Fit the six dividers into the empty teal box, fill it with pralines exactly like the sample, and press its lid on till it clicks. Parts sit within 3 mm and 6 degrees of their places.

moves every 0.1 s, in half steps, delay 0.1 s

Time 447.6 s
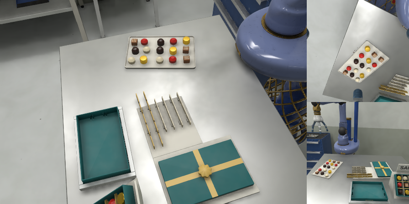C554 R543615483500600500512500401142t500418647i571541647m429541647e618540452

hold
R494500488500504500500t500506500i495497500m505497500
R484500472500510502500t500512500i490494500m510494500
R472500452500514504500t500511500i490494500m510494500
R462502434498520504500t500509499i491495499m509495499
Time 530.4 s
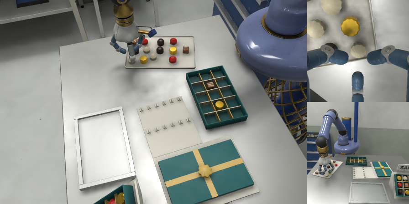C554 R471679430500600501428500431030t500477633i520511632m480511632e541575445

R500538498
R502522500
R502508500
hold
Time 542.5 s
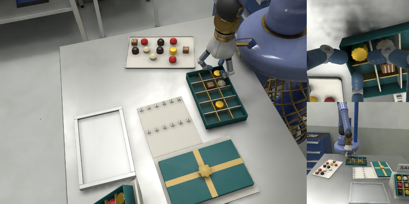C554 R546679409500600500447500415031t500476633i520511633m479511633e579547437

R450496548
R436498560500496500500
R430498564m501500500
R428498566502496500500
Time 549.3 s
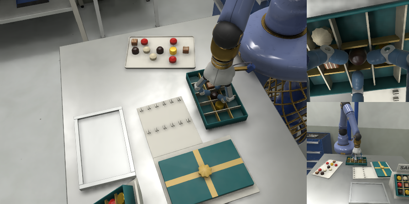C554 R542682386500600500455500411030t500477633i520511633m480511633e571554424

R484480522500494500500i500501500
R468486540500492500500
R454492560500490500500
R442496576500490498500
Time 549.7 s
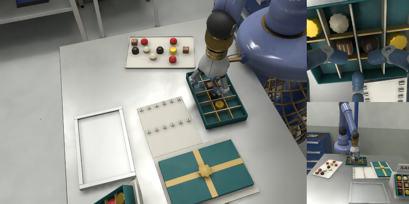C554 R537679392500600500459500409031t500476633i520512633m480512633e572552429

R436498582500490500500
R434500586500490500500
R432498586502490500500
R434498586502490500500
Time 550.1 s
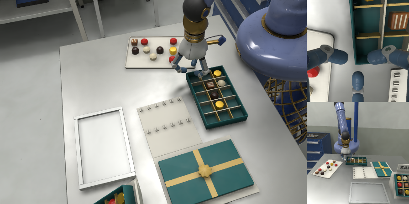C554 R523678410501600499466500406031t500476633i520512633m480512633e567553439

R432500588500490502500
R432500588500490502500
R434500584502490500500
R442500574502490500500
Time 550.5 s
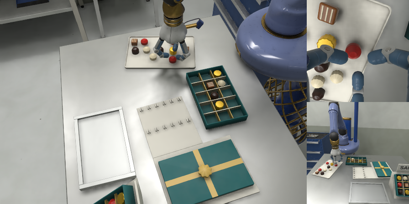C554 R508678429500600499474500403031t500476633i520512633m480512633e561555448

R452500564500492502500
R466500546500494502500
R480500526500494502500
R490502512
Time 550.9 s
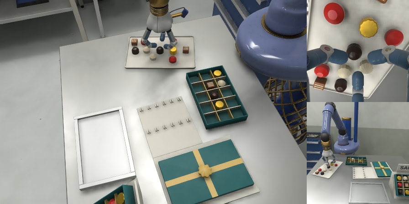C554 R498678441500600499480500402031t500476633i520512633m480512633e556559456

hold
hold
hold
R502520498
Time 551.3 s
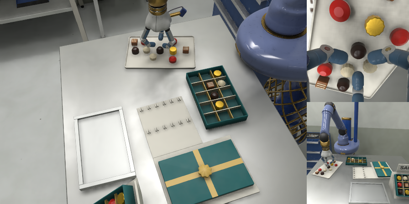C554 R498679442500600500481500402031t500476633i520512633m480512633e556560457

R502540498
R500538498
R500522500502500500500
R500508500
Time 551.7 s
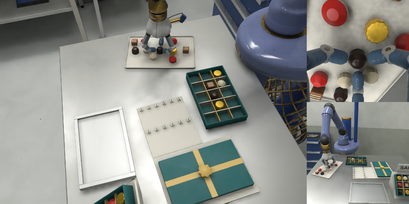C554 R498685441500600500481500402031t500476633i520512633m480512633e552563456

R500502500
hold
hold
Rt500503500i497498500m503498500
Rt500505500i496497500m505497500
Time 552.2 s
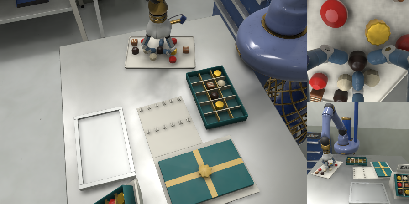C554 R498686441500600500481500402031t500476633i520512633m480512633e552563456

Rt500505500i496497500
Rt500504500i495497500m505497500
Rt500499500i495498500m503498500
Rt500502498i496498497m505497497
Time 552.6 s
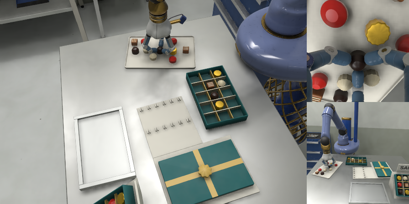C554 R498686441500600500481500402022t500481633i517509634m484509634e552563456

Rt500505495i492496493m509495493
Rt500509494i489494491m513494490
R500498500
R500488500t500508495m512493491
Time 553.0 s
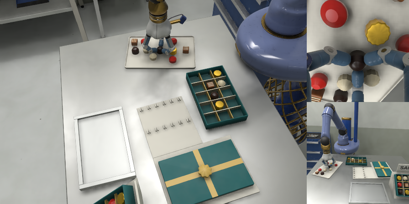C554 R498686441500600500481500402021t500480632i516509633m484509633e552563456

R502474498
R508466492
R516466480500498500500
R532474460500496500500
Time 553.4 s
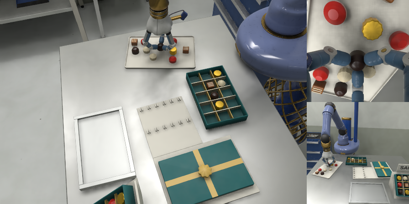C554 R499680440500600500481500402021t500480632i516509633m484509633e555561455

R546484442500494500500
R558492428
R564498420500496498500
R568500416498494498500
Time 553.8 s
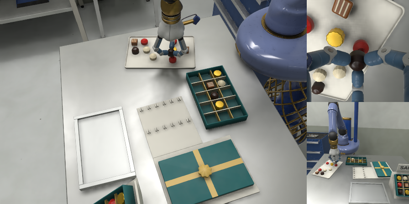C554 R510677427499600501484501401021t500480632i516509633m484509633e561555450

R568500414498494500500
R568498414500496500500
R568500414500496498500
R568500414500494498500
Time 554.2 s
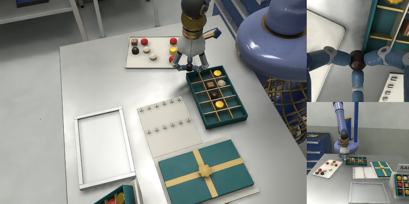C554 R525677408499600501488501401021t500480632i516509633m484509633e567552441

R568500414498494498500
R570500414498494500500
R568500416
R568498414500496498500
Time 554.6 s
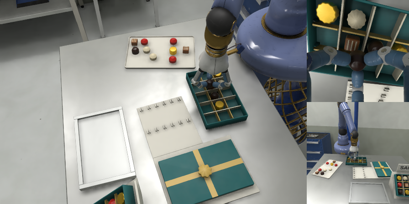C554 R540677390499600500492500400021t500480632i516509633m484509633e571551432

R566500416500494498500
R560500426498494500500
R550500438498494500500
R536506456
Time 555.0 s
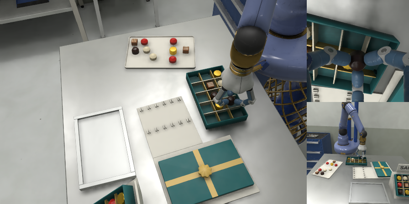C554 R554677373499600501496501400021t500480632i516509633m484509633e575552423

R520512472
R510508488
R504502498498498500500
R500500500
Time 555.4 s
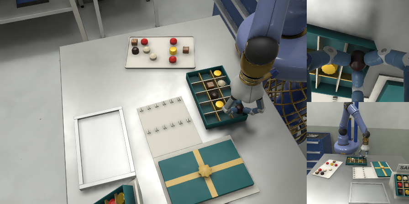C554 R558679368500600501497501400021t500480632i516509633m484509633e575554418

Rt500508496i489493492m512492490
hold
hold
R498508500t500504498i494497497m506496496
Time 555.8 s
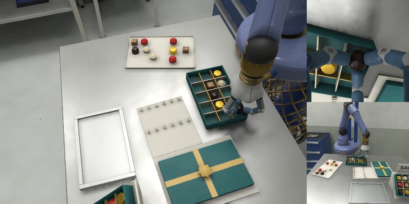C554 R558679367500600500498500400021t500480633i517508633m485508633e575554418

R496518498t500500499i500501500m500500501
R496514498t500499499m499501500
R500506500t500498499i502502500m498501500
Rt500497500i503502500m497502500
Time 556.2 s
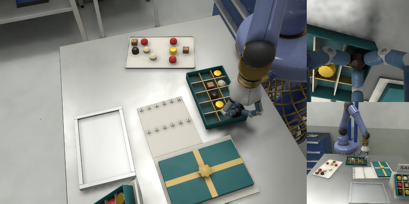C554 R557682367500600500498500400022t500479632i517509633m484509633e574556417

R500498500i504502500m495503500
R498490500m497502500
R498484502i502502500
R492484510
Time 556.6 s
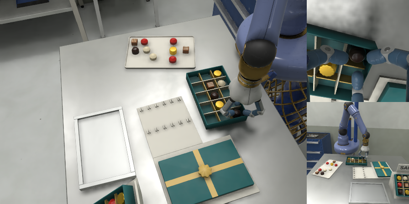C554 R557681367500600500498500400030t500477632i520511633m480511633e574555417

R482488520i500501500
R464492536
R448496552500502500500
R436498566
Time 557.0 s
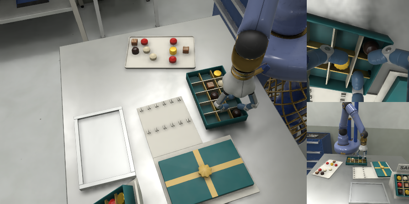C554 R551678373500600500497500400031t500477632i521512633m480511633e574554421

R428498574
R426500576502502500500
R424500578
R426500576
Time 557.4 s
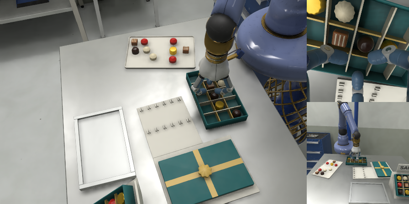C554 R536678389500600500496500400031t500477632i521512633m480511633e569553430

R424498576
R424500576
R424500578500502500500
R426500578
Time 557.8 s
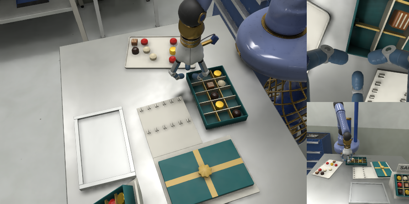C554 R519678405500600500496500400031t500477632i521512633m480511633e563555439

R426498576
R426498576
R426500576502502502500
R434500566
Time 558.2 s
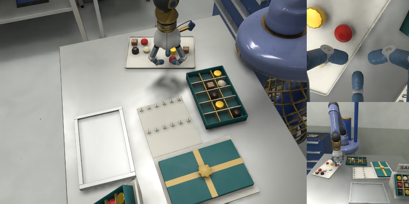C554 R503678422501600500495500400031t500477632i521512633m480511633e557559448

R446500554
R462500540
R476502526500502500500
R490502510
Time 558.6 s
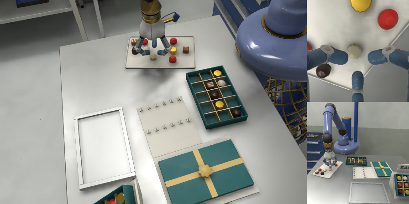C554 R492678432500600500494500400031t500477632i521512633m480511633e552563453

hold
hold
hold
R500520500
R500540500
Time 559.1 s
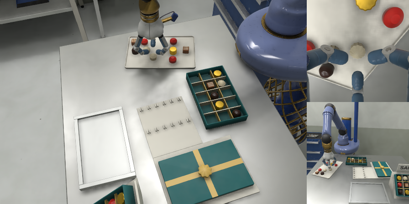C554 R491679433500600500494500400031t500477632i521512633m480511633e551564454

R500538500
R500522500
R502508500500500502500
R500502500
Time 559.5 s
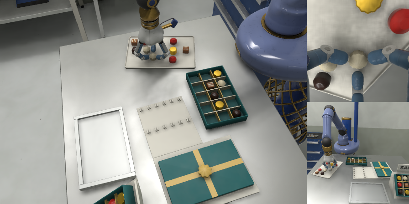C554 R491686433501600500494500400031t500477632i521512633m480511633e547567454

hold
hold
Rt500503500i498499500m503499499
Rt500505500i496497500m505497499
hold
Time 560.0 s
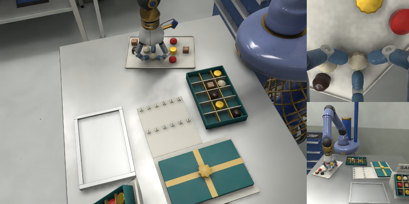C554 R491686433500600500494500400030t500477632i520512633m480511633e548567453

Rt500504500i496497500m504498500
Rt500503500i496498500m504498500
Rt500500499i497499498m502499498
R500498500t500501498i495497497m504497497
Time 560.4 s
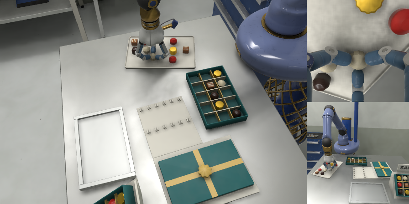C554 R491686433500600500494500400021t500482633i517509633m484509633e548567453

R500488500
R502476498t500503498i496498497m505498497
R508468492500498500500t500504498i495498497
R516466482500496500500i494497496m506497496
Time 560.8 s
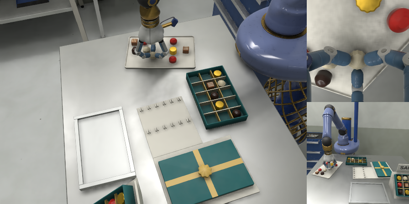C554 R491683433500600500494500400021t500481632i516509632m484508632e549566453

R530472464500494500500m507497496
R542482448500492500500t500505497i493496495m508496495
R554492432500490498500i492496495
R562498424500490498500t500506496i491495494m509495494
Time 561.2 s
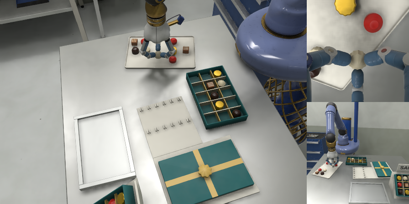C554 R497677426499600500498500400021t500481632i516509632m485508632e554561450

R564500422500492500500t500507496
R564500422500492500500i490494493m510494493
R564500422500490498500
R564500420500490498500
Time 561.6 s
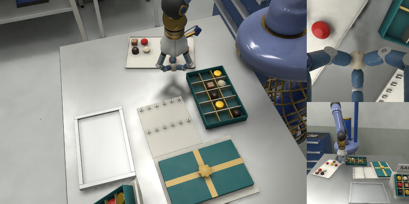C554 R511677409499600500505500400021t500481632i516509632m485508632e559557442

R564500420500492500500t500508495m511494492
R564500420498492500500
R566500422498492498500
R564498422500490498500
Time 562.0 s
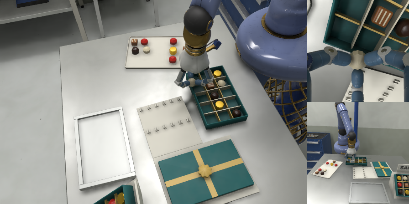C554 R525677392499600500511501401021t500481632i516509632m485508632e564555434

R564498420500490500500
R564500422498492500500
R556500432498492500500
R546500442500490498500
